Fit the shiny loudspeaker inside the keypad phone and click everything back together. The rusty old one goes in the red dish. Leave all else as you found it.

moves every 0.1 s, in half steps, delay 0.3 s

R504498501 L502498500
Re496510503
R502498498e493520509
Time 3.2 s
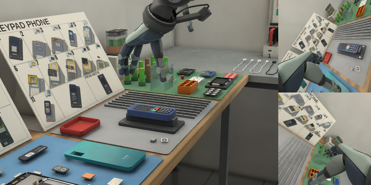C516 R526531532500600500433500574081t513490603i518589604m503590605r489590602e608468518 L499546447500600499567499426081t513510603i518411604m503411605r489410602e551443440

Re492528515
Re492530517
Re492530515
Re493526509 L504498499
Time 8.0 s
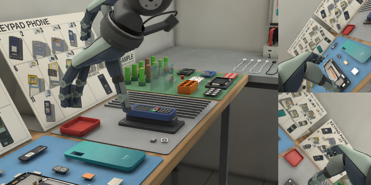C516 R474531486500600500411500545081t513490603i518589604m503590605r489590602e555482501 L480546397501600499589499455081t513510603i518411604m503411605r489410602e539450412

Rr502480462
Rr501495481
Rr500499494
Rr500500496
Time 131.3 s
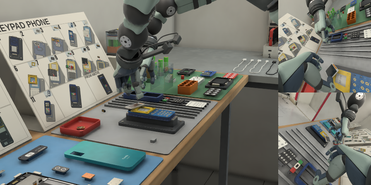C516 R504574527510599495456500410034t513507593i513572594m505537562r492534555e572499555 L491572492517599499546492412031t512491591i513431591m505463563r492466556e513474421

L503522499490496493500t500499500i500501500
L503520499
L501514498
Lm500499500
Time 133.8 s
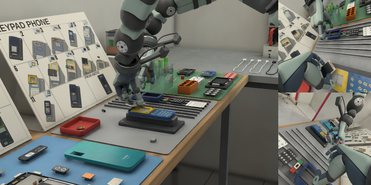C516 R504574527510599495456500410034t513507593i513572594m505537562r492534555e572499555 L492576492523597494545483412020t514484591i514440592m505463556r492465550e512477424

L509500491506534501500
L509500491505534503500e490516490
L509498491505534503500e490514493
L509498491506534501500
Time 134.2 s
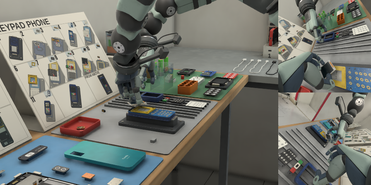C516 R504574527510599495456500410034t513507593i513572594m505537562r492534555e572499555 L493576490521598492525487404020t514484591i514440592m505463556r492465550e511478422

L509498491506534501500
L509500491506534501500
L509500491505534503500
L509500491505534503500
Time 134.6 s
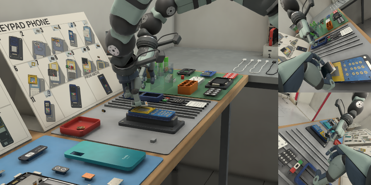C516 R504574527510599495456500410034t513507593i513572594m505537562r492534555e572499555 L495576488517598492500491400020t514484591i514440592m505463556r492465550e510480420

L509498491506534501500
L509498491506532501500
L508498493505528503500
L507498495504520502500
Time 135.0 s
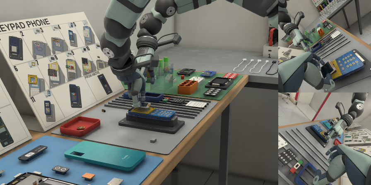C516 R504574527510599495456500410034t513507593i513572594m505537562r492534555e572499555 L496576487513599492475495403020t514484591i514440592m505463556r492465550e509482421

L505500496502512501500
hold
hold
hold
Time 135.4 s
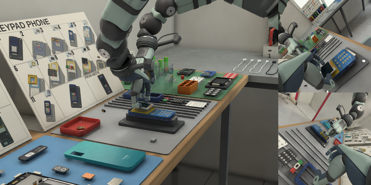C516 R504574527510599495456500410034t513507593i513572594m505537562r492534555e572499555 L498576486510599493458498409020t514484591i514440592m505463556r492465550e509482422

hold
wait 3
L502500501495500497500
L502500501489500494500
L502502501487500495500
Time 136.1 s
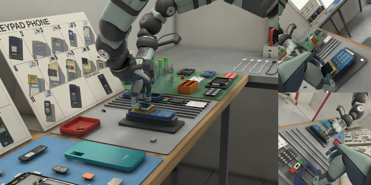C516 R504574527510599495456500410034t513507593i513572594m505537562r492534555e572499555 L498576486510599493457498410020t514484591i514440592m505463556r492465550e509482422

L502502501488500496500
hold
L503498499498500499500
L501500498
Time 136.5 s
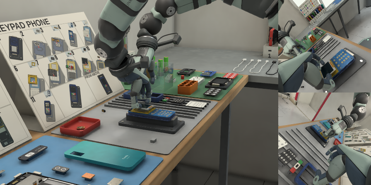C516 R504574527510599495456500410034t513507593i513572594m505537562r492534555e572499555 L498577486514598485457492410020t514484591i514440592m505463556r492465550e509483425

L501504498
L501506498
L503506499
Li501504498
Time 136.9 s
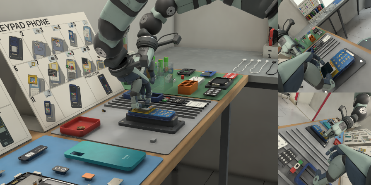C516 R504574527510599495456500410034t513507593i513572594m505537562r492534555e572499555 L498577486514598484457491410020t514484591i514440592m505463556r492465550e509484426

Li501503499
Lt500499500i500501500
Lt500501500i500499500
hold
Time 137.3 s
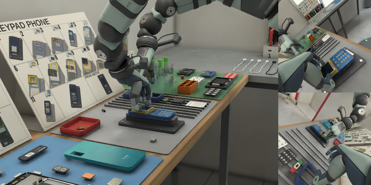C516 R504574527510599495456500410034t513507593i513572594m505537562r492534555e572499555 L498578486514598484457491410020t514484591i514440591m505463556r492465550e509484426

Lt500502500i500498500
hold
Lt499504500i499495500m500500502r500501502
Li499494500m500500504r500501504
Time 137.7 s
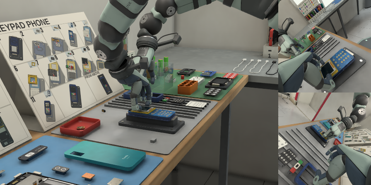C516 R504574527510599495456500410034t513507593i513572594m505537562r492534555e572499555 L498578486514598484457491410022t513485591i514439592m505463556r492465550e509484426

Lm500500505
Lr500500503
L501500498r500500502
Lm500500501
hold
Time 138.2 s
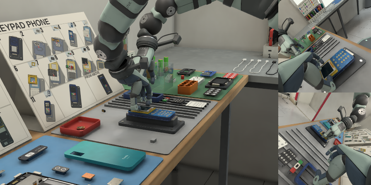C516 R504574527510599495456500410034t513507593i513572594m505537562r492534555e572499555 L498578486514598484457491410028t513489591i513433592m505463561r492466554e509484426

hold
R519498494t500502499i500499500 L500482496
R540498490499500497500t500504499i500496500m500500499r500500499 L499468490500498500500t500501500i500499500
R565498485497500496500t500501498i500498498m500499500r500500501 L496472482501486503500t500505503i499495503
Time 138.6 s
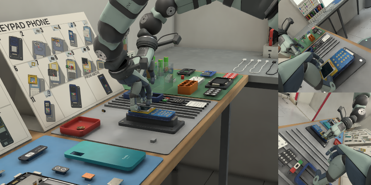C516 R504574527510599495456500410034t513507593i513572594m505537562r492534555e572499555 L498578486514598484457491410028t513489591i513433592m505463562r492466555e509485426

R583498481497500494500t500501500i500499500m500500499r500501500 L491484475502474505500t500508507i499492507
R594500478495500493500t500502500i500498500m500500498r500500498e559500539 L486488467501468507500t500507506i500493506
R595502476495498493500t500499500i500500499m500501500r500500501e558506536 L483488461501466507500
R589516478497498494500t500499499m500500501r500500501e552512530 L481488460501466507500
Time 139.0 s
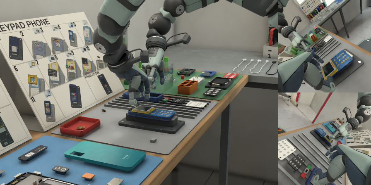C516 R516574524513599493456500410030t513510591i513569593m505536562r492534555e581496561 L496574483514598486466491406035t513493594i512428595m505463562r492466555e510480421

R577530480498500495500 L480488457501466507500
R555534487498500495500 L482488458502464508500
R534528491 L482488458502464508500
R516518495 L481488460501466507500
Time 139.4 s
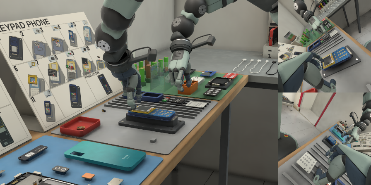C516 R535577520518598491456500410031t513509591i513569592m505537562r492534556e593498568 L492571474512599490491491401040t512497598i513424598m505463562r492466555e512474411

L481488460501466507500
L483488461501466507500e512488461
L482488458501466507500
L482488458501466507500
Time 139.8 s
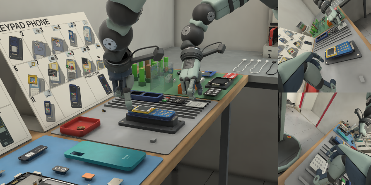C516 R539582519519598490456500410031t513509591i513569592m505536562r492534556e594500569 L488569466509599494517492402041t512497598i513424598m505463562r492466555e516470402

L482488458501464507500
L483488461502464508500
L483488461501466510500
L483488461501468507500
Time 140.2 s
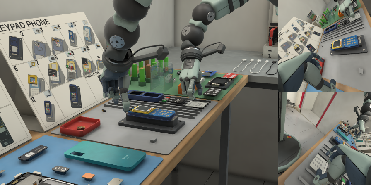C516 R539582519519598491456500410031t513509591i513569592m505536562r492534556e594500569 L484567457505600496543494410041t512497598i513424598m505463562r492466555e519467395

L483488464501470507500
L488490471500476504500
L493494480500482504500
hold
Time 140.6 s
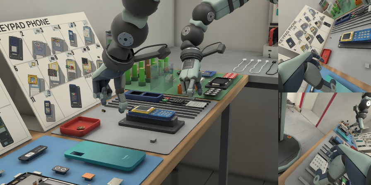C516 R539582519519598491456500410031t513509591i513569592m505536562r492534556e594500569 L480564449500600498563498423041t512497598i513424598m505463562r492466555e523464390

hold
L501498498500500500500
hold
hold
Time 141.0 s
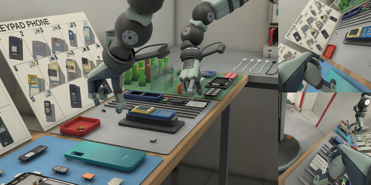C516 R539582519519598491456500410031t513509591i513569592m505536562r492534556e594500569 L478564447498600498569500428041t512497598i513424598m505463562r492466555e524464389

R501510498
R502520496
R504522497
R503518499
R500514500
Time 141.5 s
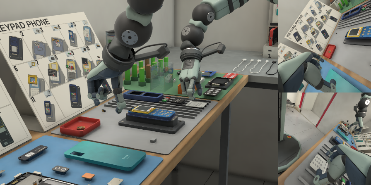C516 R539583518519598491457500410031t513509591i513569592m505536562r492534556e593501569 L478564446498600498569500428041t512497598i513424598m505463562r492466555e524464389

R501510498
hold
R503504499
R503504499498500499500t500502500i500499500
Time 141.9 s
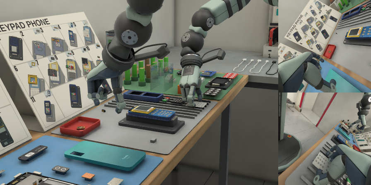C516 R539587518519598491457500410031t513509591i513569592m505536562r492534556e592503569 L478564446498600498569500428041t512497598i513424598m505463562r492466555e524464389

Rt500505500i500496500
hold
Ri501495500
Rt500506500i501495500
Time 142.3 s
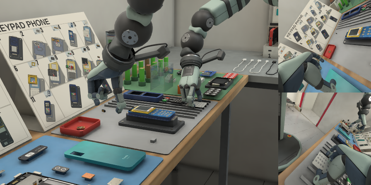C516 R539587518519598491456500410031t514509591i513569592m505536562r492534556e592503569 L478564446498600498569500428041t512497598i513424598m505463562r492466555e524464389

Rt499503499i500498499r500500499
Rt500504499i500498499m500500498r500500497
Rm500500497
hold
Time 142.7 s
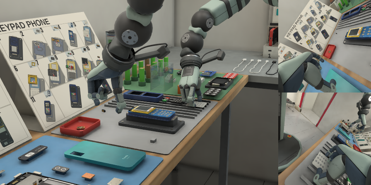C516 R539587518519598490456500410026t514512591i513565591m505536562r492534555e592503569 L478564446498600498569500428041t512497598i513424598m505463562r492466555e524464389

Rm500500497r500500498
hold
Ri500495499m500500498r500500498
R502494496t499504499i501495499m500500498r500500498
R501480494m500500498
R493460487i501494499m500500498r500501498
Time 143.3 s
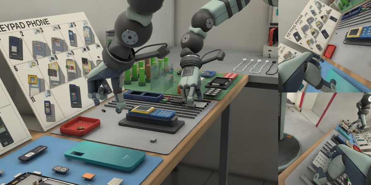C516 R539587518519598490456499410026t514513590i513566591m505537558r492534552e592503569 L478564446498600498569500428041t512497598i513424598m505463562r492466555e524464389

R484448475m500500498
R471458457m500500498r500501498
R458476439
R450490429501502498500e438506468
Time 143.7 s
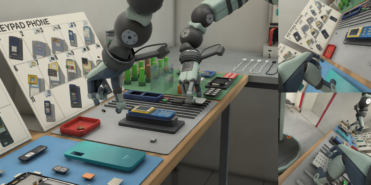C516 R537580516519598490456499410025t514513591i513566592m505537556r492535549e592499568 L478564447498600498569500428041t512497598i513424598m505463562r492466555e524464389

R447496426m500501499r500501499
R450500425502502501500
R450500425
R450500425
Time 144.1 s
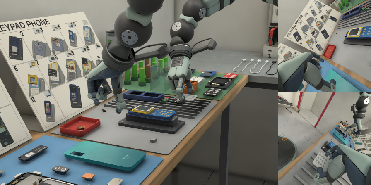C516 R527577501520597491456500410025t513513591i513566592m505537554r492535548e580499561 L478564446499600498569500428041t512497598i513424598m505463562r492466555e524464389

R451500430500502500500
R461500442
R473500458502500501500
R487500477
